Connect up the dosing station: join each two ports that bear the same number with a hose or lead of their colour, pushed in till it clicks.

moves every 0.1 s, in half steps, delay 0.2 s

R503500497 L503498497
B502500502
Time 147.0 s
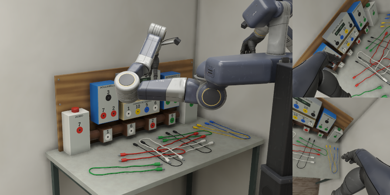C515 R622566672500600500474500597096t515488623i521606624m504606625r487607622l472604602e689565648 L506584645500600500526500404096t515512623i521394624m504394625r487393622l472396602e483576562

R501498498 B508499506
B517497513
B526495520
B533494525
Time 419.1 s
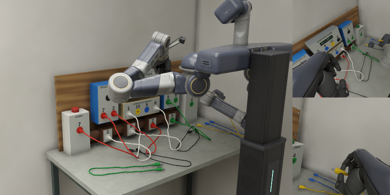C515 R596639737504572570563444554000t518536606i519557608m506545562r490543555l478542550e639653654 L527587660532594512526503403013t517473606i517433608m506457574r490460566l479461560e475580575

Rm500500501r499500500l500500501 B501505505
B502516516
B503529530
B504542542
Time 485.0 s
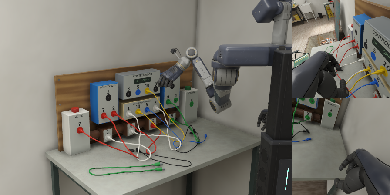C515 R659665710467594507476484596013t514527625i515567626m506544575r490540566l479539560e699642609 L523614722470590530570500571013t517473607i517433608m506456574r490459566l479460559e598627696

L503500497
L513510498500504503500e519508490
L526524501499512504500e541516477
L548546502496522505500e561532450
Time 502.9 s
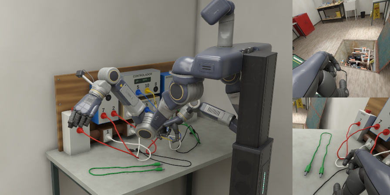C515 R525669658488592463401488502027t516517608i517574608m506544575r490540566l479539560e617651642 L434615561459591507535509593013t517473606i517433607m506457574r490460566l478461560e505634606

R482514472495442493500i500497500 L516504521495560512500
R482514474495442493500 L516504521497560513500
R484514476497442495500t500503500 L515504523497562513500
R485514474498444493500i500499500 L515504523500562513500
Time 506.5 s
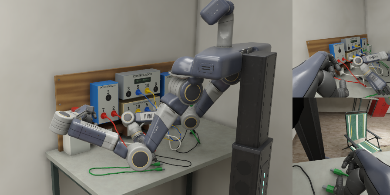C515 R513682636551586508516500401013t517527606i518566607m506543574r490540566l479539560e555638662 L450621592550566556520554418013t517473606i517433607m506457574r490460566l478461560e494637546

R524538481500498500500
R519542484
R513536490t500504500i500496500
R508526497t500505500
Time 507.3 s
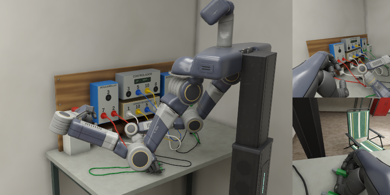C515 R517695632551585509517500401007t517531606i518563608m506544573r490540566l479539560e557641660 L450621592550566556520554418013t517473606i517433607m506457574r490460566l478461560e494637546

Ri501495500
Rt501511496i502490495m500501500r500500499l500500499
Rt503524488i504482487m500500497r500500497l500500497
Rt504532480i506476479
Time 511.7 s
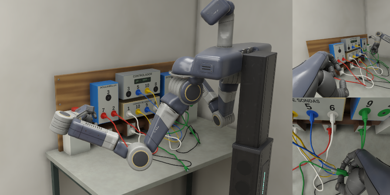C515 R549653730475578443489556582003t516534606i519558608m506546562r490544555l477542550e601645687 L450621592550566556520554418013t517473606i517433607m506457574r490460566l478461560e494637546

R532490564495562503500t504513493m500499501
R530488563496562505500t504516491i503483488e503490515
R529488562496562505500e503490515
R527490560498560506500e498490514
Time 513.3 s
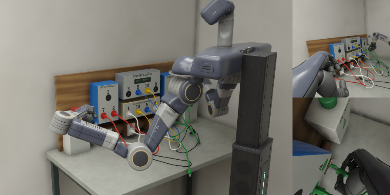C515 R552652774429570493559565548003t518534606i518558608m506546562r490544555l478542550e596636700 L450621592550566556520554418013t517473606i517433607m506457574r490460566l478461560e494637546

R500500500498502499500
R497500503497504497500
R494498508496504499500
R492498509496506499500
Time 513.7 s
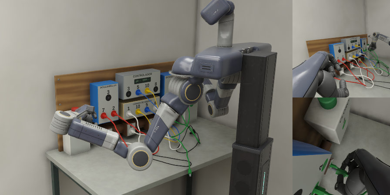C515 R552652774429570493560565547003t518534606i519558608m506545563r490544555l478542550e596635700 L450621592550566556520554418013t517473606i517433607m506457574r490460566l478461560e494637546

R492500509496506499500
R494500508
R498498506
R499498504
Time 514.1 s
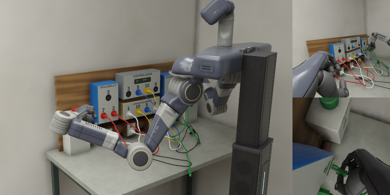C515 R550652776430571493562566542003t518534606i519558608m506545563r490544555l478542550e594633703 L450621592550566556520554418013t517473606i517433607m506457574r490460566l478461560e494637546

R497498503
R496498505
R498498506
R496498507
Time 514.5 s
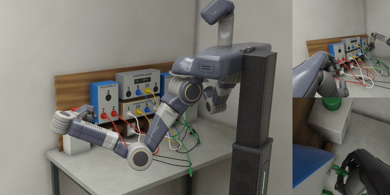C515 R549652777430571493562566542003t518534606i519558608m506545563r490544555l478542550e593632704 L450621592550566556520554418013t517473606i517433607m506457574r490460566l478461560e494637546

R495498506
R494498508
R494498508t503516492i504483488l500500501
Rt503519490i504480486
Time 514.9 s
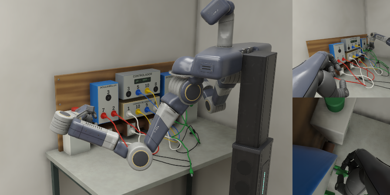C515 R548652779430571493562566542003t517534606i519558608m506545563r490544555l478542550e593631705 L450621592550566556520554418013t517473606i517433607m506457574r490460566l478461560e494637546

R493498505t504521487i505478483
Rt505524485i506476481
R496498505t506526483i507474478
Rt506527482
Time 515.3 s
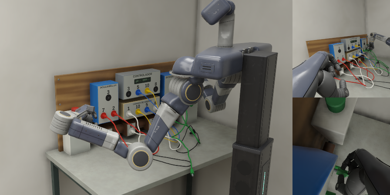C515 R548652779430571493563566542002t516534605i519558607m506545563r490544555l478542551e593631705 L450621592550566556520554418013t517473606i517433607m506457574r490460566l478461560e494637546

R495498506
R491496508501502498500
R488496511498502499500
R488494511498502499500
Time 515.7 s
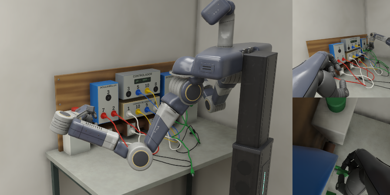C515 R547652780430571494563566542002t517535605i518558607m506545563r490544555l478542551e592631705 L450621592550566556520554418013t517473606i517433607m506457574r490460566l478461560e494637546

R485494514
R481494516500502500500
R480494517500502500500
R477492520
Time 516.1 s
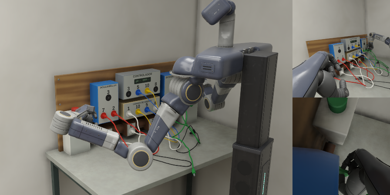C515 R547652781431572494565566539001t515536604i518559607m506545563r490544555l478542551e591629707 L450621592550566556520554418013t517473606i517433607m506457574r490460566l478461560e494637546

R477492520501500498500
hold
hold
hold
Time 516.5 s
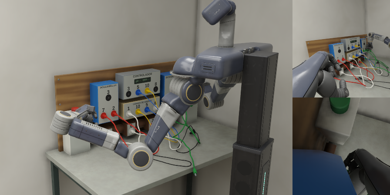C515 R546652782432573494566565536000t513537604i518560607m506545563r490544555l478542551e590627708 L450621592550566556520554418013t517473606i517433607m506457574r490460566l478461560e494637546

R487494510t505515492i504482491
R492496506t500501500i500497500
R496496502t500499500i500501500
R498496496t500497500i500502499
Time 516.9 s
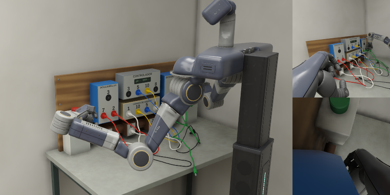C515 R546652782431573495566565537001t513537604i518560607m506545563r490544555l478542551e590628708 L450621592550566556520554418013t517473606i517433607m506457574r490460566l478461560e494637546

R505492488t501496501i500502499
R513482479t501493502i500503499m500500502r500499502l500500501e513506498
R527468465t503494501i500503499m500499506r500499504l501498503
R537458453t503496501i500501499r500498507l501498506
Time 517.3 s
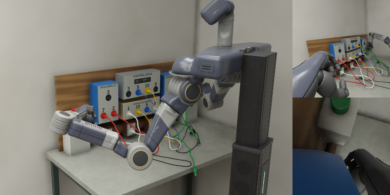C515 R546651781431572495566565538007t513533605i518565608m506545563r490544555l478542551e591629707 L450621593550566556520554418013t517473606i517433607m506457574r490460566l478461560e494637546

R535462453t503498501m500500506r500499504l501499503
R527476462i500499500m500500506l501498503
R515490479r500498504l501499503
Rt501500500
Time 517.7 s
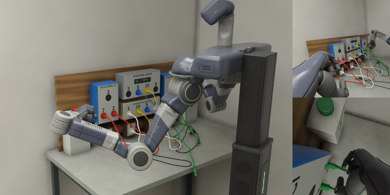C515 R553643772431572495566565538013t516528606i517568607m506544570r490542562l478540556e595632704 L450621592550566556520554418013t517473606i517433607m506457574r490460566l478461560e494637546

R503500500
Rm500500501r500500502l500500501
Rl500500501
hold
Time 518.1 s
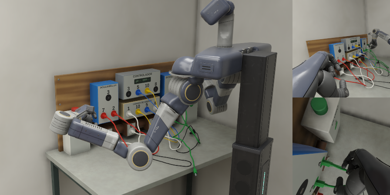C515 R554643771431573494566565538013t517527606i518567607m506544574r490540565l479539559e595633703 L450621593550566556520554418013t517473606i517433607m506457574r490460566l478461560e494637546

hold
R503498500
hold
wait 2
R497498485500492500500
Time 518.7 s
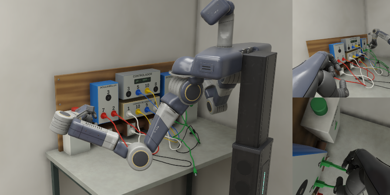C515 R554642771431573494566565538013t517528606i518567607m506544574r490540566l479539560e595633704 L450621592550566556520554418013t517473606i517433607m506457574r490460566l478461560e494637546

R491500464501482498500
R485502437503470497500
R479502414505458497500
R473502396507448495500e534524469
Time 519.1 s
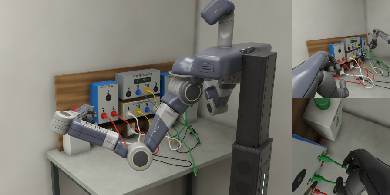C515 R552643763434574487561564547013t517528606i518567607m506544574r490540566l479539560e595635701 L450621593550566556520554418013t517473606i517433607m506457574r490460566l478461560e494637546

R470504385507442495500e559514480
R468506381507440495500e560510483
R468506381507440498500e543508484
R470504390507444498500e527508484
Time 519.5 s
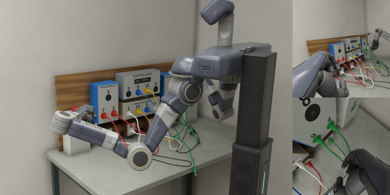C515 R546644738447577466539558572013t517528606i518567607m506544574r490540566l479539560e605640695 L450621592550566556520554418013t517473606i517433607m506457574r490460566l478461560e494637546

R474504401506450500500e515506486
R482502429503462500500e508504491
R489500454503476500500e507500498
R497500479e507496504
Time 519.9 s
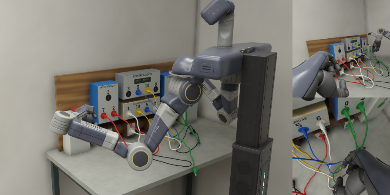C515 R541645717462580453511554583013t517528606i518567607m506544574r490540566l479539560e609641691 L450621592550566556520554418013t517473606i517433607m506457574r490460566l478461560e494637546

R501500496
R503498500499500502500
hold
B499499500
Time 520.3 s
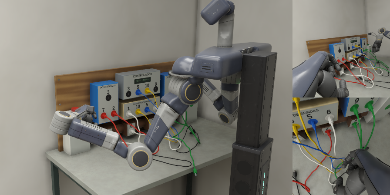C515 R540645714464580452507553584013t517528606i518567607m506544574r490540566l479539560e610641691 L450621592550566556520554418013t517473606i517433607m506457574r490460566l478461560e494637546

B495493501
R503500500 B487483502
B478471504
B470462505
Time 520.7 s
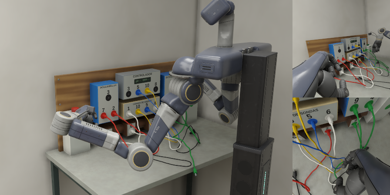C515 R542645715465580452507553584013t517528606i518567607m506544574r490540566l479539560e614641693 L452622593551566556520554418013t517473606i517433607m506457574r490460566l478461560e498637547

B466456505
B465454505
B466456505
B470461505
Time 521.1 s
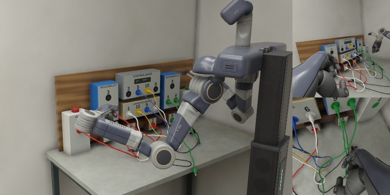C515 R565645722465580451505554584013t517528606i518567607m506544574r490540566l479539560e635641699 L477620598549566557521554419013t517473606i517433607m506457574r490460566l478461560e521637553

B477470504
B485481503
B494492501
hold
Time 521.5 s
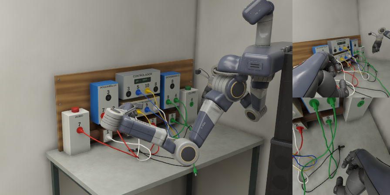C515 R580645727465580451504554584013t517528606i518567607m506544574r490540566l479539560e650641705 L494620602548566557522554419013t517473606i517433607m506457574r490460566l478461560e538637557

hold
hold
L507496501
hold
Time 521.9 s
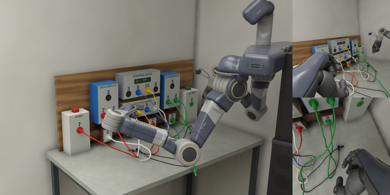C515 R578645726466580451504554584013t517528606i518567607m506544574r490540566l479539560e650641706 L492621601549566557523554419013t517473606i517433607m506457574r490460566l478461560e538637557

hold
hold
hold
hold
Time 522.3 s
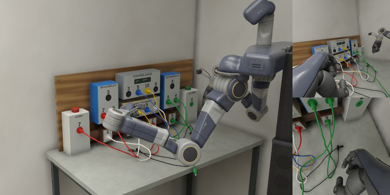C515 R580645726466580451504554584013t517528606i518567607m506544574r490540566l479539560e650641705 L493621602549566557522554419013t517473606i517433607m506457574r490460566l478461560e539637557

R500504484502494501500e510500498
R497512466506486502500e521500494
R493524441512474505500e531504482
R486534417515464507500e528516458
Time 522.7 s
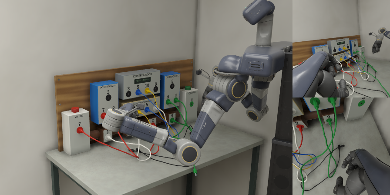C515 R579646723468581451499552585013t517528606i518567607m506544574r490540566l479539560e652641705 L493621602549566557522554419013t517473606i517433607m506457574r490460566l478461560e539637557

R484540402516458509500e519530432
R483540396515454510500e514534412
R484536405514456512500e520526418
R483532415512462513500e541500467
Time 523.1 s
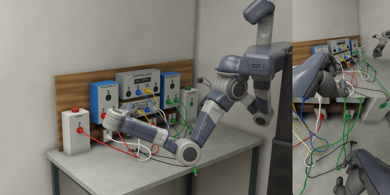C515 R575655703478585452470541586013t517528606i518567607m506544574r490540566l479539560e657647691 L493621602549566557522554419013t517473606i517433607m506457574r490460566l478461560e539637557

R485532419511464512500e559470532
R486540406510458513500e562442582
R486546390508450518500e541432603
R487550383507446519500e512450581
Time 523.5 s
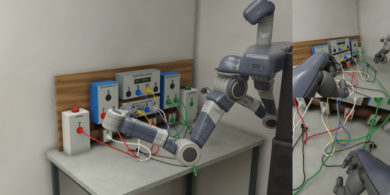C515 R571662684483587454442529576013t517528606i518567607m506544574r490540566l479539560e668642694 L493621602549566557522554419013t517473606i517433607m506457574r490460566l478461560e538637557

R484550384506446521500e488478545
R482548382505448522500
R484548384502448523500
R485546395500450521500
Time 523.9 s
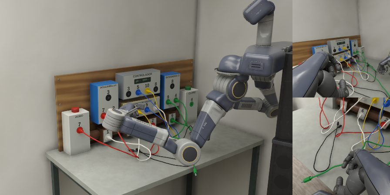C515 R567673659488588453413514548013t517528606i518567607m506544574r490540566l479539560e667636705 L493621602549566557522554419013t517473606i517433607m506457574r490460566l478461560e538637557

R487540410500456518500
R491530437500468513500
R496520462498482509500
R499508483497492503500
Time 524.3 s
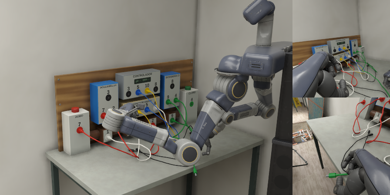C515 R564681639492586450402501518013t517528606i518567607m506544574r490540566l479539560e658638707 L493621602549566557522554419013t517473606i517433607m506457574r490460566l478461560e538637557

R502502494
hold
hold
hold
hold
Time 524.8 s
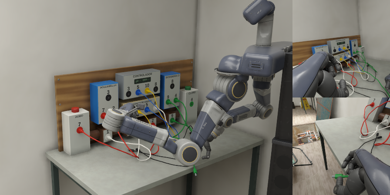C515 R564682637493586449401500514013t517528606i518567607m506544574r490540566l479539560e657638707 L493621602549566557522554419013t517473606i517433607m506457574r490460566l478461560e539637557

R502500501
R502502501
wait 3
R501506498508496506500
R498516496517492511500
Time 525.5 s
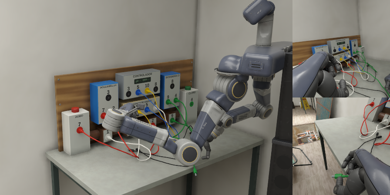C515 R564683637493586449401500514013t517528606i518567607m506544574r490540566l479539560e657638707 L493621602549566557522554419013t517473606i517433607m506457574r490460566l478461560e539637557

R497530492528488516500
R496540489537486524500e483512489
R495542488538486527500e457500516
R496542489532488524500e438492529
